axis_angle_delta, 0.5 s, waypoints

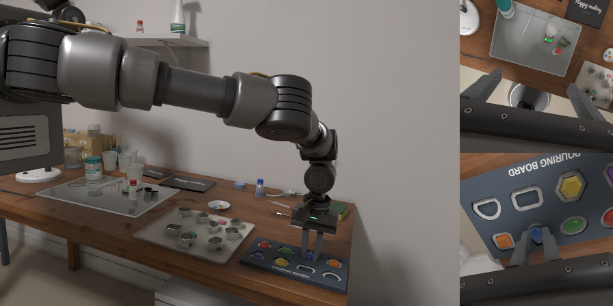R 555 -549 789, 1 0 -100, -14 99 0, 20. L 425 201 1161, 25 7 -97, 28 -96 0, 110. Base. Camera -191 -743 1209, 83 51 -22, 54 -84 6

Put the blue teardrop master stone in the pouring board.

right position: 0.0 0.0 -0.2; rotation: -0.05 0.08 -1.00 0.5; gripper: 2.7
left position: 0.0 0.0 0.0
base: 0.0 0.0 0.0
